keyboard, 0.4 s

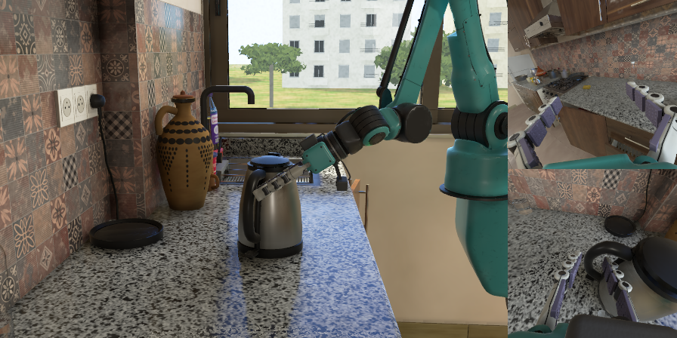R 22 293 1133, -83 55 8, 15 8 99, 43. L 553 54 793, -87 7 -49, -49 -5 87, 116. Camera 465, 0 21 98, 100 1 0

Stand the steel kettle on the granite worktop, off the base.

R> d31 r43 s21 z38
